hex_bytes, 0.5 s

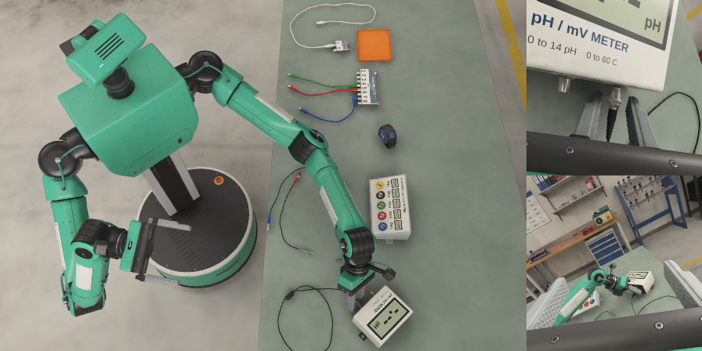R -279 910 332, 98 7 -19, -20 27 -94, 110. L 133 1278 303, -3 83 -55, -68 -42 -60, 28. Camera 1310, -9 86 50, 99 10 0

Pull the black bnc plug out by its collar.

8008017FF7FF8008000007EB8007F97FD7F8802FED
